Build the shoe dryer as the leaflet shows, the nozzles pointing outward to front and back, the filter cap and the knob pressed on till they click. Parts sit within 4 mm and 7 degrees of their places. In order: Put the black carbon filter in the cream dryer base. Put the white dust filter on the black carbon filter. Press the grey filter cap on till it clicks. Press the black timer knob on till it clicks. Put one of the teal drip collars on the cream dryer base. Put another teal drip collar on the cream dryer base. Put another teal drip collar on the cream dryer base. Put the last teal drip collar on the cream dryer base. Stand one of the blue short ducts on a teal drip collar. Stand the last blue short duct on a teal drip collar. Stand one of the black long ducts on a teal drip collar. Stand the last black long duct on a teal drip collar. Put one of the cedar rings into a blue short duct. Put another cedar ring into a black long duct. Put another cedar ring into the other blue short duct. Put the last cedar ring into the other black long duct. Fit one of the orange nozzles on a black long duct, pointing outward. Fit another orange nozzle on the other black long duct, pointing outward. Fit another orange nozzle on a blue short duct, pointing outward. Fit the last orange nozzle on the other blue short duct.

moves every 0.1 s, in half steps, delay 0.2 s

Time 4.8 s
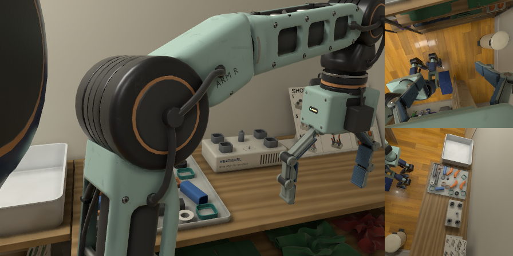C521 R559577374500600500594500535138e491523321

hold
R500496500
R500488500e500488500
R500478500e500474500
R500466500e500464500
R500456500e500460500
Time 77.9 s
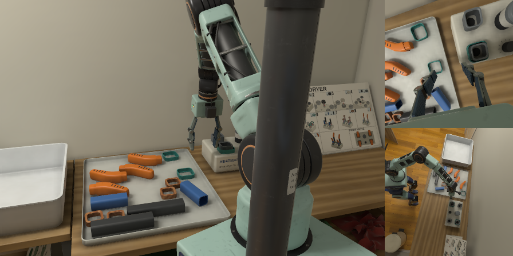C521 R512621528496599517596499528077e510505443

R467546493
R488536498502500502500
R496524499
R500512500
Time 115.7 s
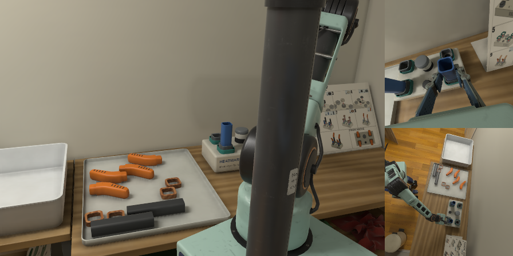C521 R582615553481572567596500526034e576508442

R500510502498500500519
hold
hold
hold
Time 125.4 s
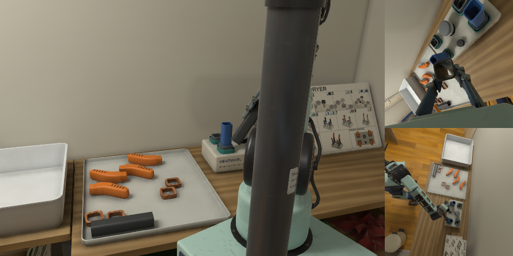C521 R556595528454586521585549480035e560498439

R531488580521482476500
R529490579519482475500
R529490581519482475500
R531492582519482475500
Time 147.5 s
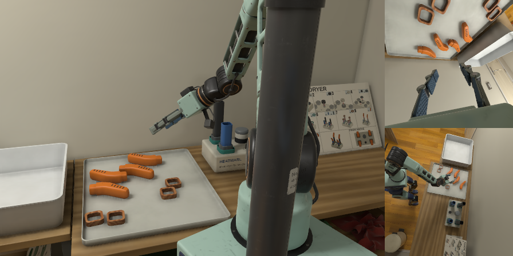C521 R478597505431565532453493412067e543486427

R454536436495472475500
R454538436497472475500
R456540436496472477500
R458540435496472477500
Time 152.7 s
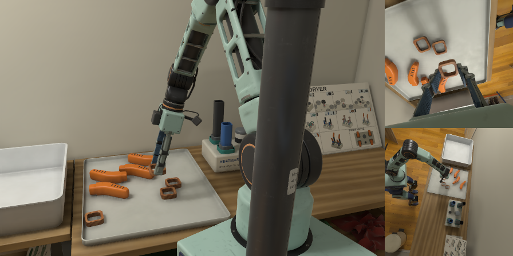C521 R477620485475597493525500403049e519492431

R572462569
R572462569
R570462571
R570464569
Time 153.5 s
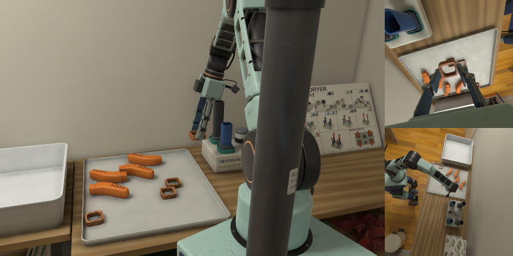C521 R510602517475597492527499404049e531498441

R572466569
R571472571
R566482568
R553502553502498500500
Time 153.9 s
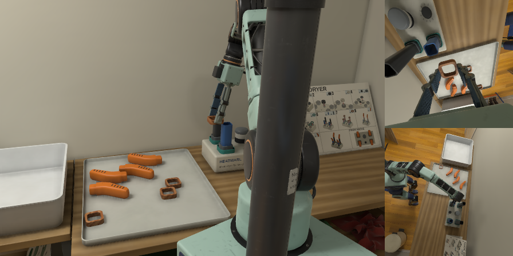C521 R526594532475597492527499404049e537507451

R534522533
R515528515
R503524507
R498514502
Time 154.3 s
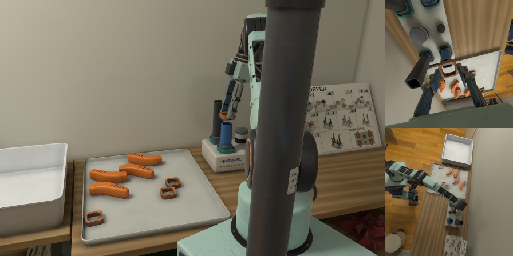C521 R536595542475597492528499404049e543521460

hold
R500500500
hold
hold
R498506502500502500500
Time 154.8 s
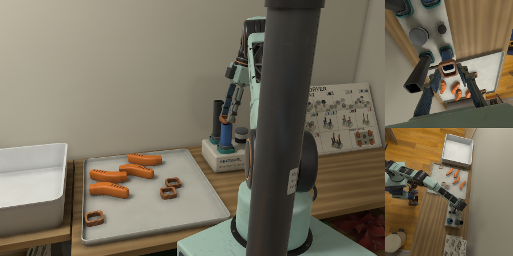C521 R536598542475597492528500404049e543522461

R498512502498502498500
R498516502
R500518500500500500500
R500524500
R500530500
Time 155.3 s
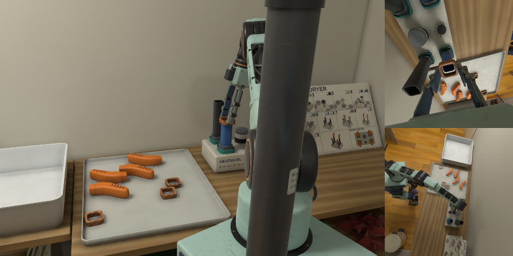C521 R536600543476597492527499404049e543523461

R500544500
R500556500
R500562500
R500560500
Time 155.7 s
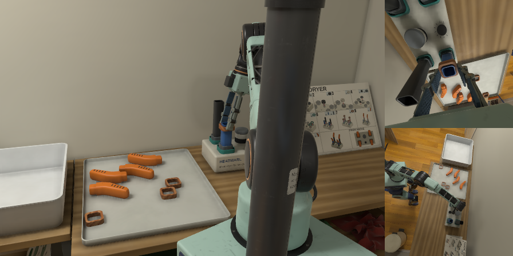C521 R536607543476597492527499404049e543524462

R500544500
R500532500
R500514500
R500504500
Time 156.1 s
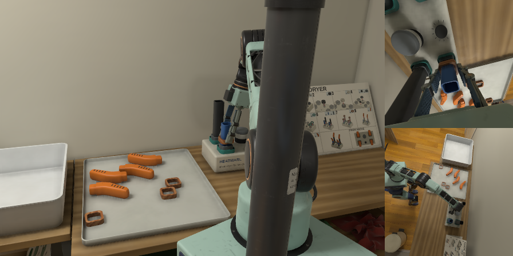C521 R536619543476597492527499404049e543528464

hold
hold
R500504500500500500519
hold
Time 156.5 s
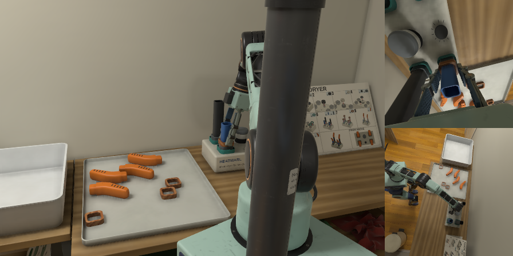C521 R536621543476597492527499404049e543529464

hold
hold
hold
R500498500
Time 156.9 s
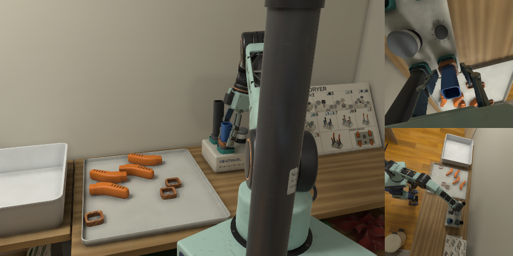C521 R536621543476597492527499404069e543529464

hold
hold
hold
R506476501
R510450502
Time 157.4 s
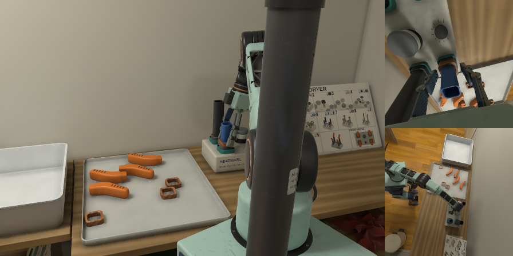C521 R536621543476597492527499404069e543529464

R508426502500498498500
R502416498498494498500
R487406491499488496500
R471408482498484491500
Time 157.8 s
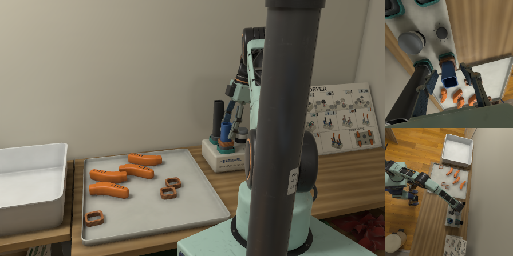C521 R537612543476597492528499404069e543526463

R453414468498480489500
R445430457498476487500
R440446441499472484500
R440464431502472482500
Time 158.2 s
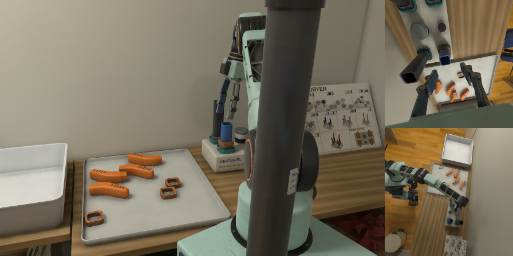C521 R532592539483598489538497408069e538518459

R447480426502470480500e458428435
R461492429504472478500
R470502433506472479500
R476510434507472477500
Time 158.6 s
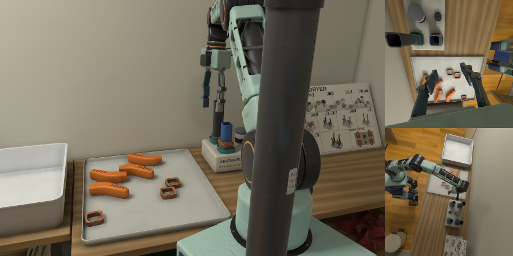C521 R519583525498599489556492418069e528503446

R487516442509474477500
R493520452511474478500
R500520461514474478500
R504522470516476481500
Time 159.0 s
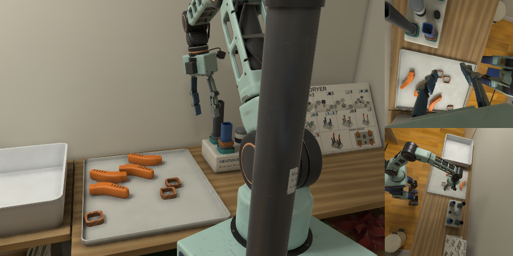C521 R514585511517599496570485430069e521491432

R506524479516476483500
R505524487518474483500
R499522494519474487500
R496522499518472489500
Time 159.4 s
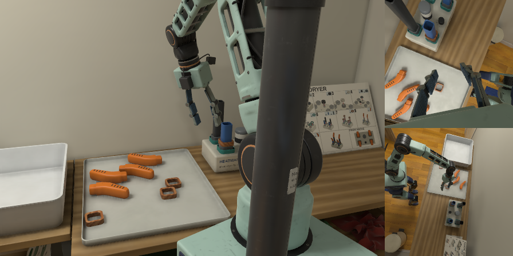C521 R515590504531594512580481443069e519486421

R489526504518470491500
R480528506517468495500
R472528507516468499500
R469530504514468501500
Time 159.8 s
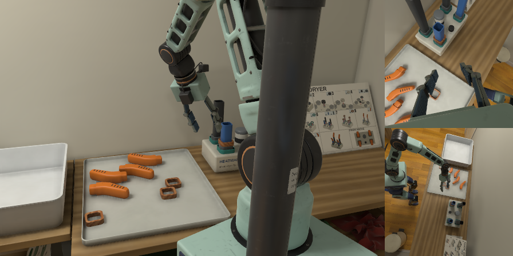C521 R514595504534588532589481459069e517483415

R461534500512468502500
R454538495509466506500
R449544488504466509500
R449546482502468509500
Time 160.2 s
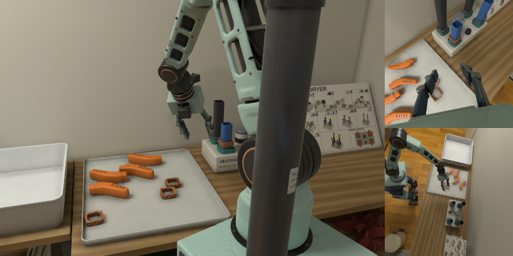C521 R507602505524584549597484480069e515483412

R457540479500474508500
R467532479498480508500
R475528481497484505500
R475530481497484505500
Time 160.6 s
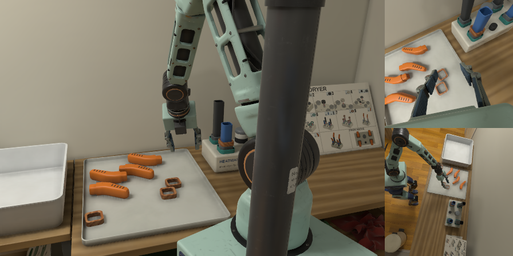C521 R496611502507584554600490503069e510484411

R474536477497484505500
R473540472495484505500e391550456
R470536476497484505500
R478542477497486505500
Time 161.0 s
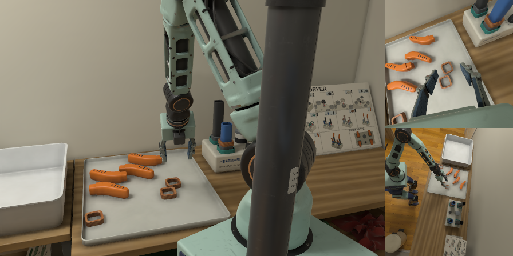C521 R491619497496585552599495515069e496489407

R484548480497490504500
R487550485498492502500
R495538493
R500524498
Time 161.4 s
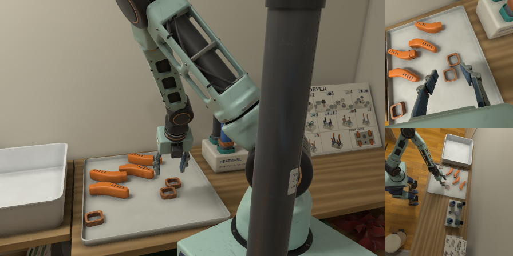C521 R486626492488586550597499525069e481499403

R500510498
R500504500
hold
hold
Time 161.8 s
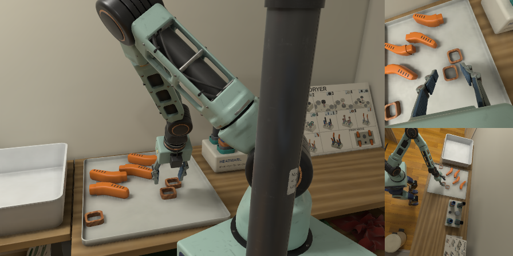C521 R484634491487586549596500527069e475505404

hold
R500516498e483520503
R498534498498500500500e468538506
R498542500
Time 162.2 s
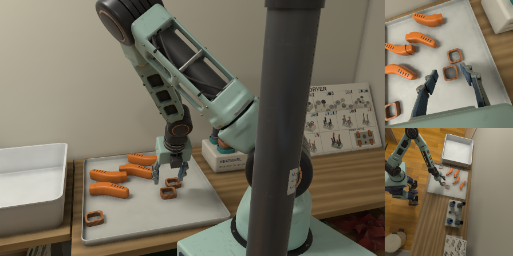C521 R485634491486586549596500527069e475505404

R500540500
R502532500
R500522500
R500512498
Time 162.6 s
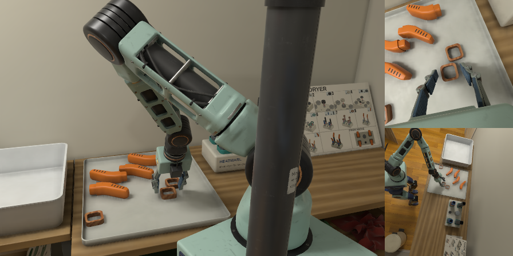C521 R484643491487587548596500527069e468514406

hold
hold
R500500500500500500460
R500500500500500500460
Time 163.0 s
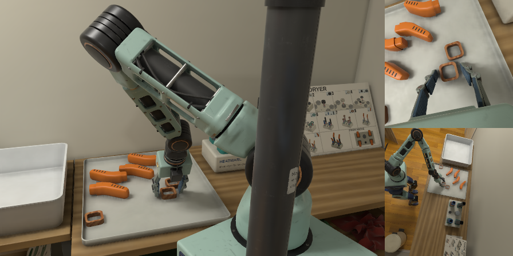C521 R484645491487587548596500527069e466518407

R500500500500500500460
R500500500500500500460
R500500500500500500490
R500500500500500500490
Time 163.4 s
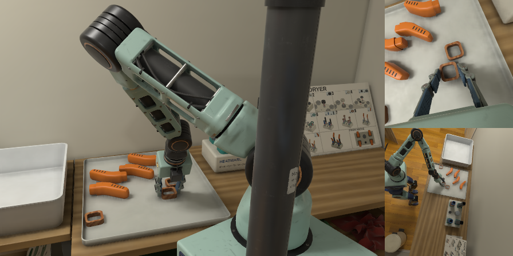C521 R484645491487587548596500527050e466518407

R500500500500500500490
hold
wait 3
R500474502
R501448504e537444489
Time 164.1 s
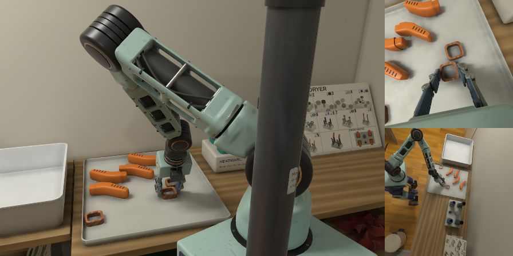C521 R484645491487587548596500527049e466518407

R506424509e561418490
R511410516e588406497
R518404530e608402509
R526406546e598424509
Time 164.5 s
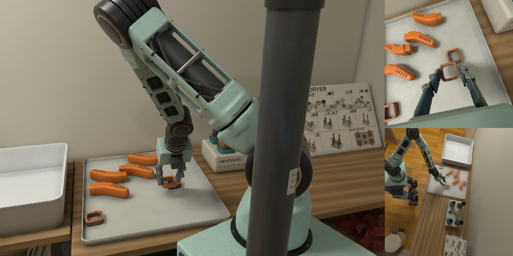C521 R485632492487587548596500527049e474507405

R533412560e564456505
R538424565
R543432572
R548442577
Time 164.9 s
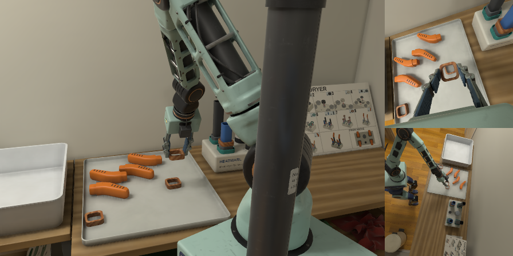C521 R492613502486587548596500527049e493491406

R551446582
R551448583
R551450582
R549452581
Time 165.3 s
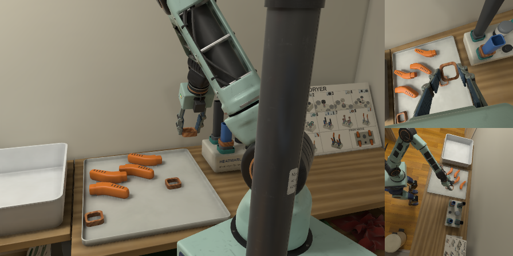C521 R501601517487587547596500527049e494493412

R551450583
R551448583
R551450583
R551452583
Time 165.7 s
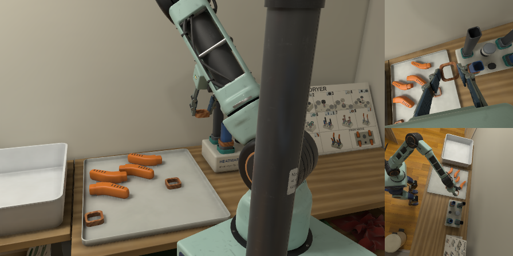C521 R513589537487587547596500527049e496498424

R551460583
R550468579
R540490565
R526512544
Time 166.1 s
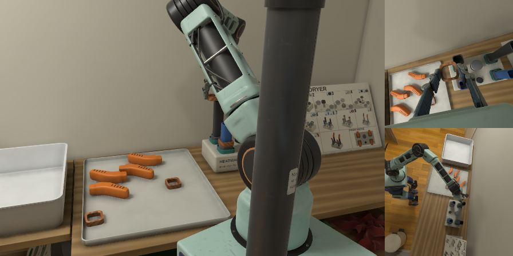C521 R525579555487588547596500527049e502505438

R512522523
R503520507
R498514498500502498500
hold
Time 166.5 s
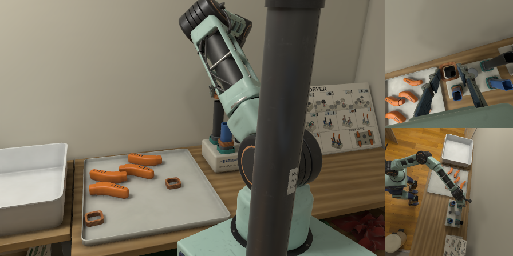C521 R530581563487587547596500527049e508512448

hold
hold
hold
R500506502
R499514504498500500500
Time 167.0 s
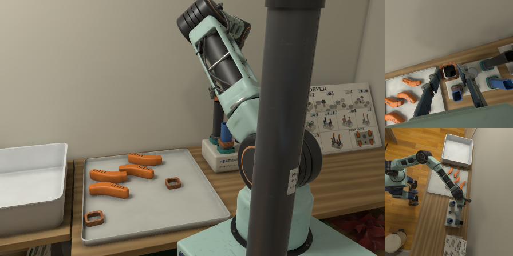C521 R530583563488587548596499526049e507512448

R500518502
R500518500
R500524498
R500536500
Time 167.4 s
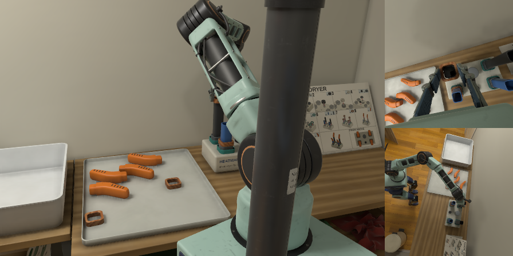C521 R530585563488588547596499526049e507514449

R500548500
R502558500
R500562498
R500564500
